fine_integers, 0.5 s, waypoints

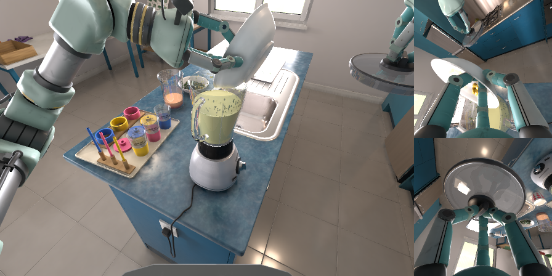R 499 -375 501, 32 -19 -93, 50 86 0, 4, tips 0 -17 145, 3 5 145, -6 5 145. L 476 -53 503, 5 -94 -34, -97 4 -24, 0, tips 0 7 146, 3 -7 144, -6 -5 146. Base. Head 0 43. Camera 110 -1 646, 73 0 -69, 0 -100 0
49947,-37483,50142,7225,26714,-1415,393,0,-1666,14510,338,452,14510,-610,451,14459,47557,-5315,50305,13409,-16524,12099,0,0,697,14582,277,-722,14445,-608,-476,14594,0,0,0,8,7501

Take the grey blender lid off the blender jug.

49956,-37505,50144,7089,26782,-1379,4674,0,1912,11916,-3353,-1948,9818,3183,-1849,9966,49055,-3313,51805,12536,-13830,11820,5440,0,-2926,11488,-3254,1990,10032,3418,1972,9693,-3,-54,4,73,7490
